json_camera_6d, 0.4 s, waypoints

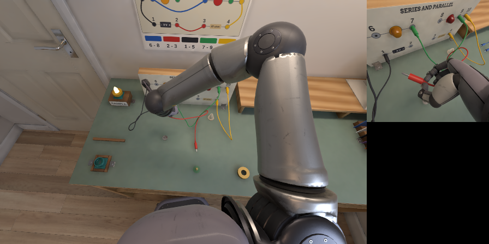R -85 -41 647, -50 24 83, 83 -16 54, 0, tips 14 29 91, 17 43 92, 5 37 56, -8 35 50. Base. Head -8 60. Camera 681, 0 -50 -87
{"arm": {"position": [-0.085, -0.041, 0.647], "rotation": [-0.262, -0.957, 0.122, 0.827, -0.158, 0.540], "gripper": 0.000, "thumb": [0.014, 0.029, 0.091], "index": [0.017, 0.043, 0.092], "middle": [0.005, 0.037, 0.056], "ring": [-0.008, 0.035, 0.050]}, "base": [0.000, 0.000, 0.000], "head": [-0.144, 1.046]}

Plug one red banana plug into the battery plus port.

{"arm": {"position": [-0.097, -0.016, 0.677], "rotation": [0.280, -0.940, 0.194, 0.836, 0.338, 0.432], "gripper": 0.000, "thumb": [0.015, 0.033, 0.089], "index": [0.017, 0.040, 0.090], "middle": [0.005, 0.037, 0.055], "ring": [-0.009, 0.035, 0.050]}, "base": [0.000, 0.000, 0.000], "head": [-0.147, 1.045]}
